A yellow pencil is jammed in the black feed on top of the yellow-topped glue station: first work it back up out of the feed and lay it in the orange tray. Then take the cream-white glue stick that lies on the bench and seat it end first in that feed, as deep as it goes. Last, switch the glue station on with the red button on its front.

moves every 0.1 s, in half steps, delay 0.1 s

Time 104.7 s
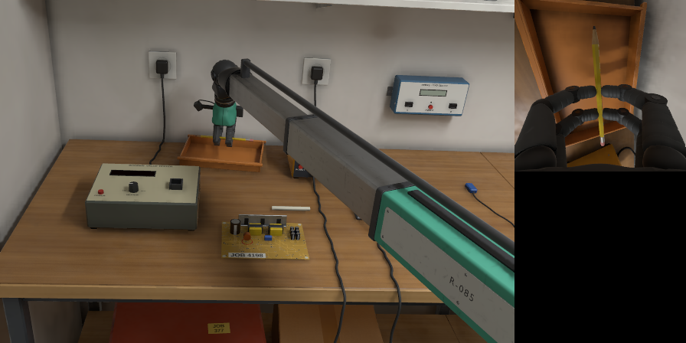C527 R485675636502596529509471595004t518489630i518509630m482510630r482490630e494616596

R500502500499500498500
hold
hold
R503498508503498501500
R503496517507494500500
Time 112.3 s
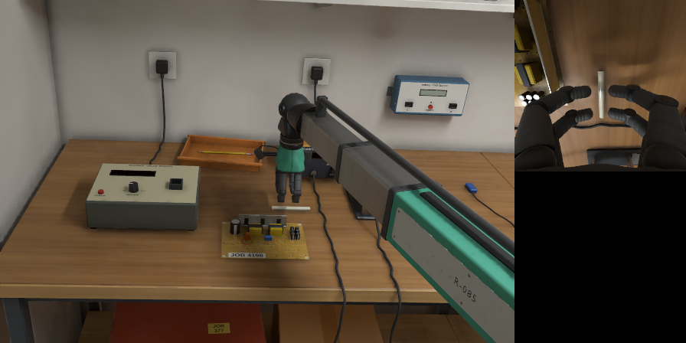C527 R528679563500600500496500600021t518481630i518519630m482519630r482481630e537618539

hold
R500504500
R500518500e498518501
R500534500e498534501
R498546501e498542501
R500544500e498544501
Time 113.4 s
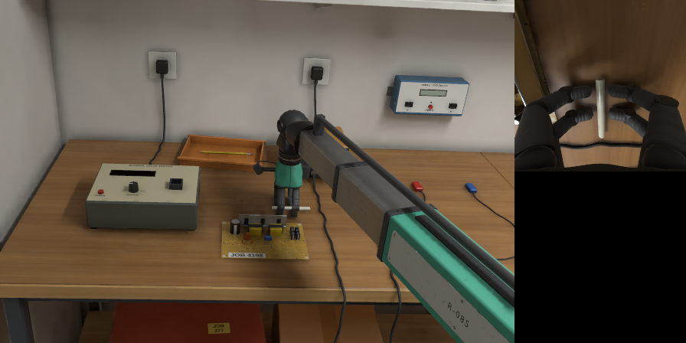C527 R528690563500600500496500600021t518482630i518518630m482518630r482482630e537629539

Rr500500501
Rt500503501i500497501m500497501r500503501
Rt500505500i500495500m500495500r500505500
hold
Rt500503500i500495500m500495500r500505500
Rt500502500i500495500m500495500r500504500
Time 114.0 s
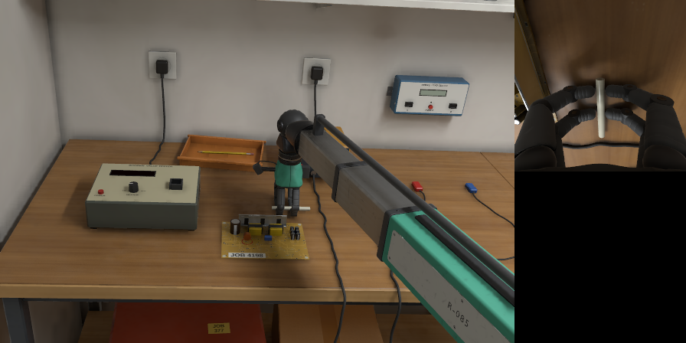C527 R528690563500600500496500600011t518487630i518513630m482514630r482487630e537629539

Rt500503500r500504500
Rt500500501i500500501m500501500r500500501
Rt500500499i500498499m500498499r500503499
Rt500502498i500494497m500494497r500506497
Rt500504498i500492496m500491496r500508496
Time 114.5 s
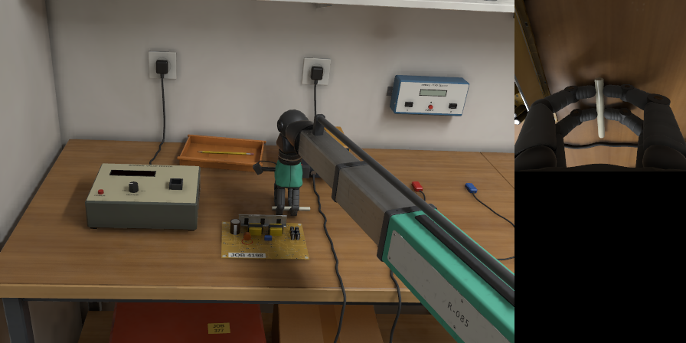C527 R528690563500600500496500600007t518487630i518511630m482512630r482489630e537629539

Rt500504498m500492496
Ri500494497
Rm500494497
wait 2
R500496500
R500484500e500484500
R500470500e500470500
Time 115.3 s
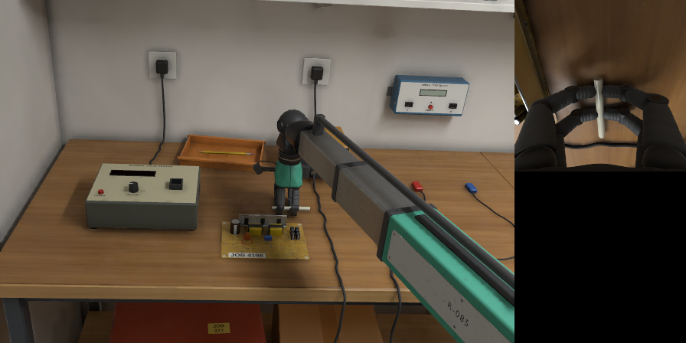C527 R528690563500600500496500600006t518488630i518510630m482511630r482489630e537627539

R500462500e498462501
R500466500e498466501
R500478500e498480501
hold
hold
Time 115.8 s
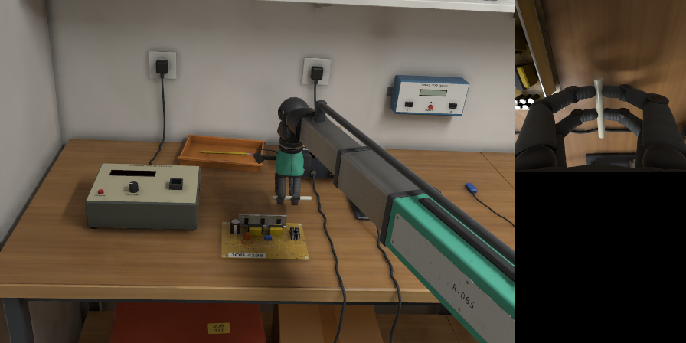C527 R528682563500600500496500600006t518488630i518510630m482511630r482489630e537620539

R500502500
R503500501507506503500
R506500501516514507500
R509496499526522512500
R511490503533528515500
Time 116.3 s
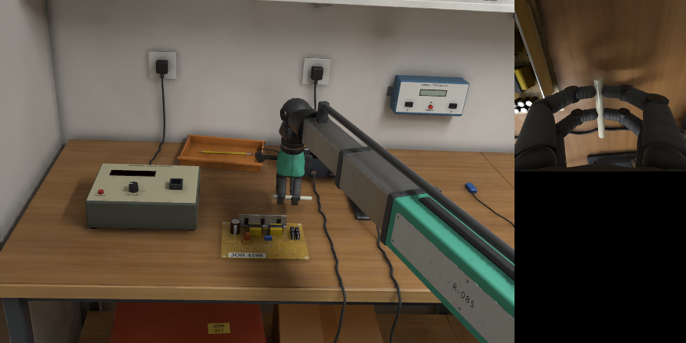C527 R529682563497600509503492600006t518488630i518510630m482511630r482489630e541621532

R512482504535530518500
R512478509534530521500
R514472510533528522500
R513466513534528524500
R512460516532528525500
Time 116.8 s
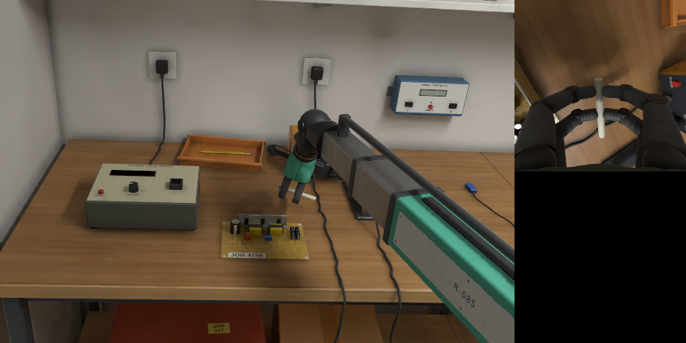C527 R532676566486590542534465587006t518488630i518510630m482511630r482489630e550621515

R513456520531526528500
R513452525532526529500
R514450529531526530500
R515446535529524531500
R515440540530522533500
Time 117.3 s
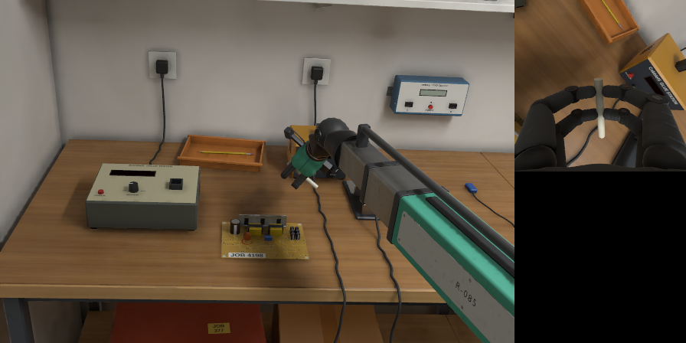C527 R535663574478568570565457563006t518488630i518510630m482511630r482489630e557621507

R517436546530522533500
R518434552530520533500
R521434560528518534500
R524432565527518535500
R524434572526516534500
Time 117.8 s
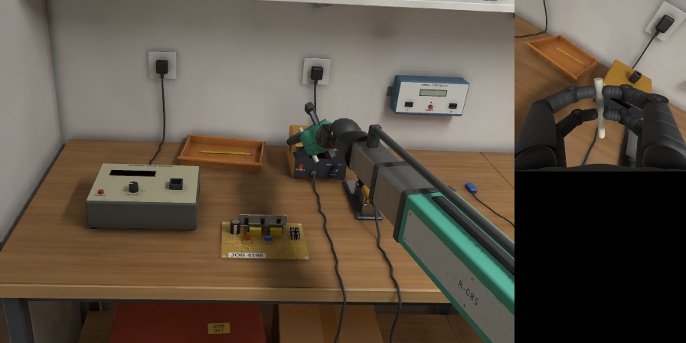C527 R541644589476539589587469537006t518488630i518510630m482511630r482489630e562621511

R524438577525514532500
R526442580523512530500
R527446582521510527500
R530452585519508526500
R531458584517508523500
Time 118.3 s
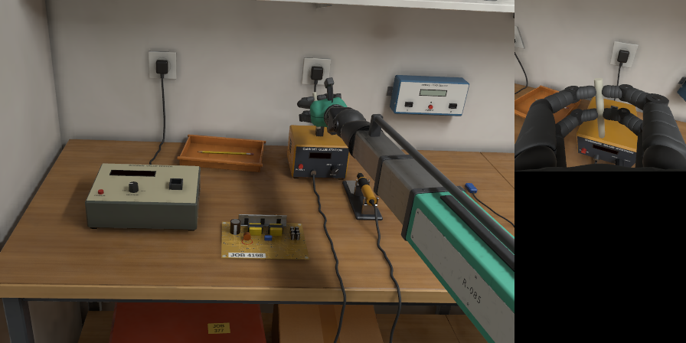C527 R548628611479512597597490522006t518488630i518510630m482511630r482489630e566621529

R527466570513506518500
R521476553510504513500
R517484539505504508500
R512490528504502507500
R506494513
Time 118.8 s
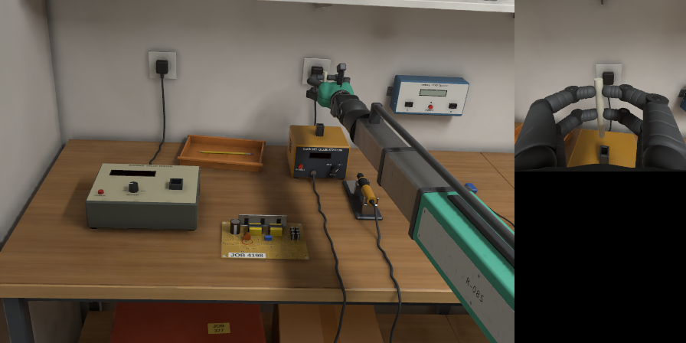C527 R554621627483501598598501517006t518488630i518510630m482511630r482489630e569621542

hold
hold
hold
hold
R500510500e500510500
R500526500e500526500
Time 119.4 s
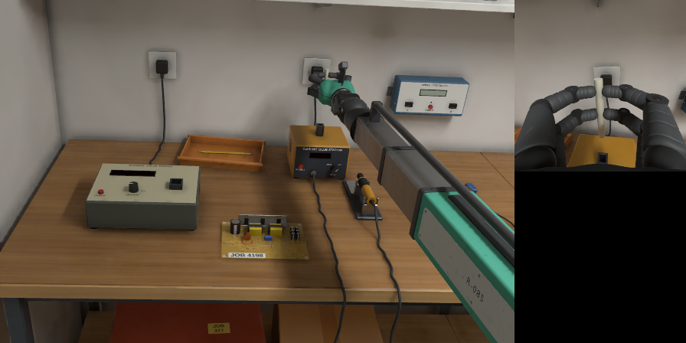C527 R554621628483500599599502517006t518488630i518510630m482511630r482489630e569621543

R500542500e500538500
R500550500e500544500
R500552500e500544500
R500546500e500542500
R500532500e500536500
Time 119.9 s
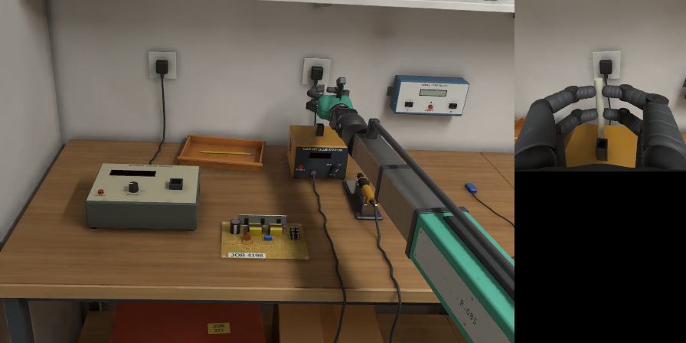C527 R554634628483501599599502517006t518488630i518510630m482511630r482489630e569633543

R500514500e500518500
hold
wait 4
R498500501
hold
hold
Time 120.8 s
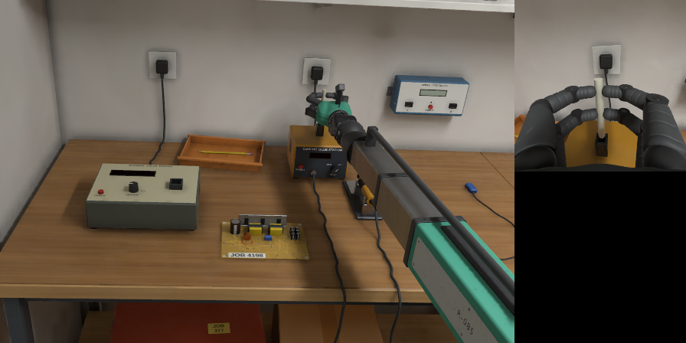C527 R554635628483500599599502517006t518488630i518510630m482511630r482489630e569635543

hold
R500504500
R500514500e500512500
R500520500e500520500
R500516500e500516500
hold
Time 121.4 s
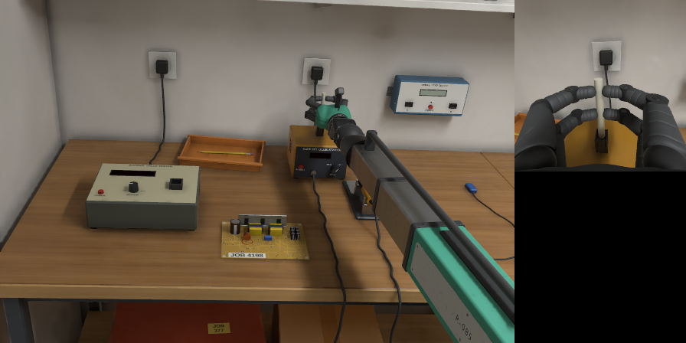C527 R554639628483500599599502517006t518488630i518510630m482511630r482489630e569639543

hold
hold
R500504500
R500516500e500516500
R500530500e500530500
R500534500e500534500
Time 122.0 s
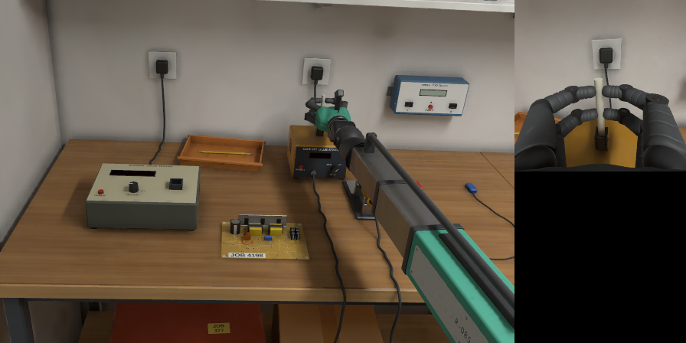C527 R554641628483500599599502517006t518488630i518510630m482511630r482489630e569642543

R500524500e500524500
hold
R500504500
hold
hold
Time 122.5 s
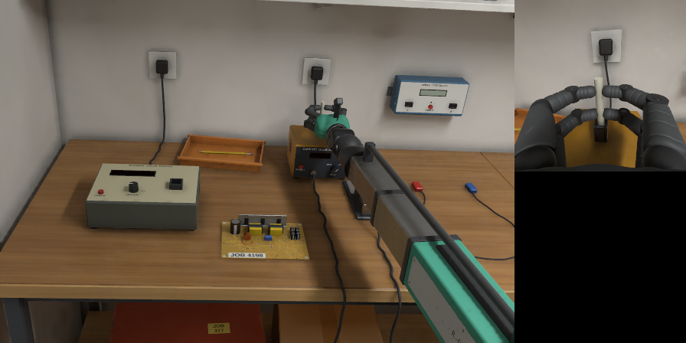C527 R554645628483500599599502517006t518488630i518510630m482511630r482489630e569645543

hold
Rt500502499i500497499m500496498r500505497
Rt500501500i500499500m500499500r500501500
Rt500499500i500501500m500501500r500499500
Rt500497500i500502500m500502500r500497500
Rt500496500i500504500m500504500r500496500
Rt500494500i500507500m500507500r500493500
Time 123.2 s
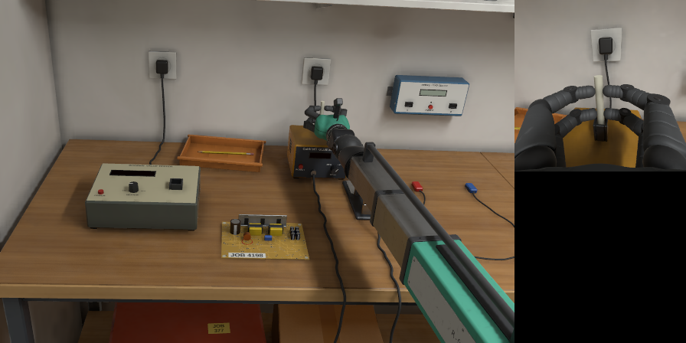C527 R554645628483500599599502517011t518485630i518512630m482513630r482486630e569645543

Rt500494500i500508500m500508500r500493500
Ri500507500
hold
hold
hold
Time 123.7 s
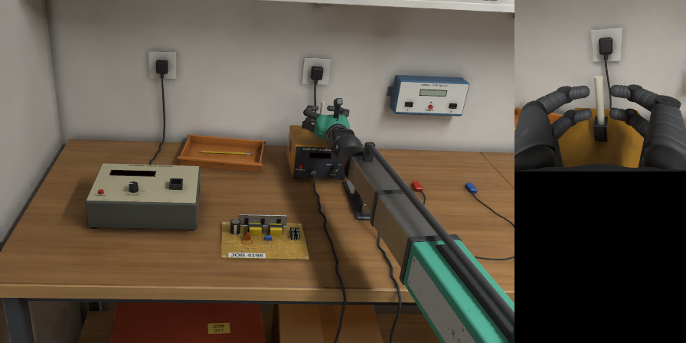C527 R554645628483500599599502517026t518479630i518521630m482521630r482479630e569645543

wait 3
R500498500
R500486500e500486500
R500468500e500468500
R500454500e500458500
R500448500e500456500
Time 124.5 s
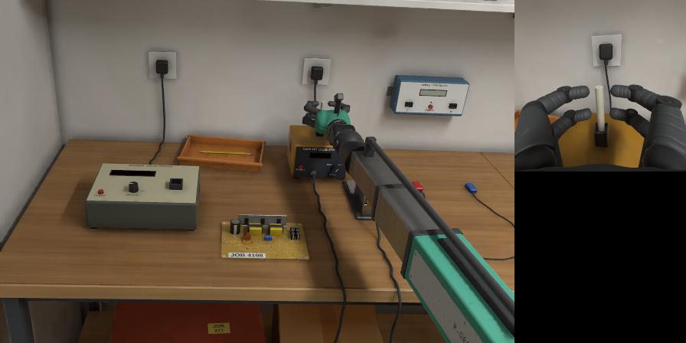C527 R554639628483500599599502517026t518479630i518521630m482521630r482479630e569639543

R500450500e500456500
R500458500e500458500
R500474500e500470500
hold
hold
